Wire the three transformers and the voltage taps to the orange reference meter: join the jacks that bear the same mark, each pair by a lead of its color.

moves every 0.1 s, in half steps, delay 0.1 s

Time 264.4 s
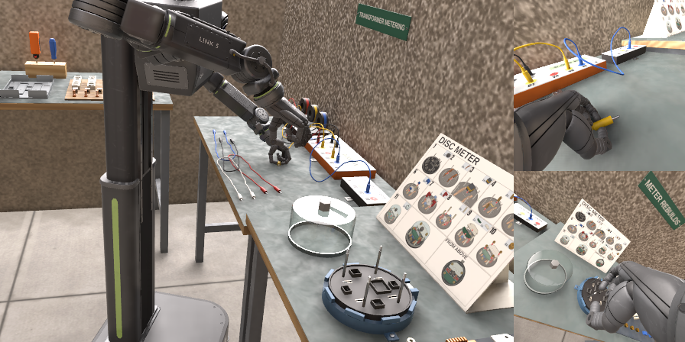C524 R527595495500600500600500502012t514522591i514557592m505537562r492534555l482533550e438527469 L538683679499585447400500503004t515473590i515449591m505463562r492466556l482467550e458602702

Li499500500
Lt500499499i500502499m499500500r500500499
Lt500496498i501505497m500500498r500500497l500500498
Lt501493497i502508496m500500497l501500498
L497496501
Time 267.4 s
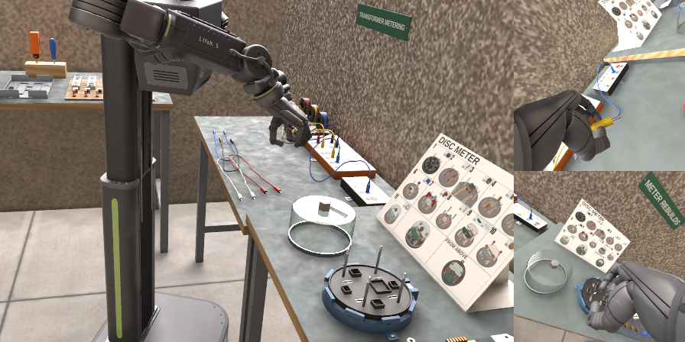C524 R527595495500600500600500502012t514522591i514557592m505537562r492534555l482533550e438527469 L548644663498599485404502527001t515471590i516453591m505463553r492464547l482465543e466580716

L542430447536522483500t502486493i503513492
L542436447534522483500t501489495i502511494
L544442447535524481500t500493498i501507497m500499500l500500499
L546448448534524478500i501507496
L546452446534524478500t501493497
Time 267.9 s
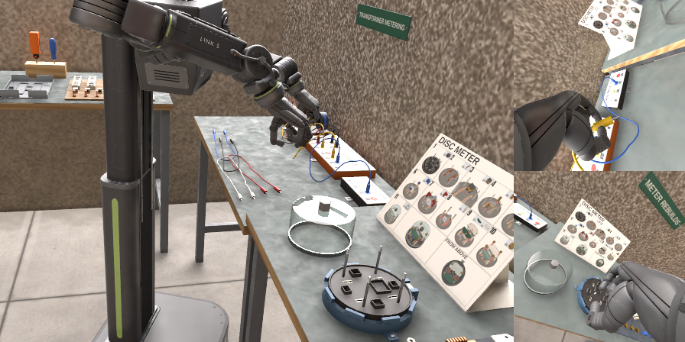C524 R528595495500600500600500502012t514522591i514557592m505537562r492534555l482533550e438527469 L558630653510599512410504544002t515472590i515453592m505462553r492464547l482465543e480584714

L548456447532522477500
L551462446531522475500
L549468450529522476500
L541476457525518479500
L529482469518514484500
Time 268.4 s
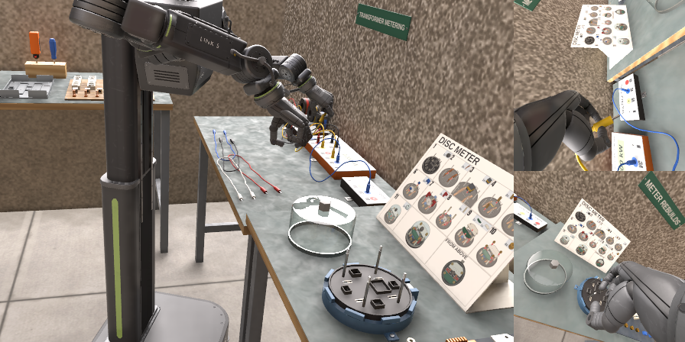C524 R528595495500600500600500502012t514522591i514557592m505537562r492534555l482533550e438527469 L570622642530590531420506559002t515472590i515453592m505462553r492464547l481465542e493594703

L516488483509508489500
L505494494
hold
L497500501500500500500
hold
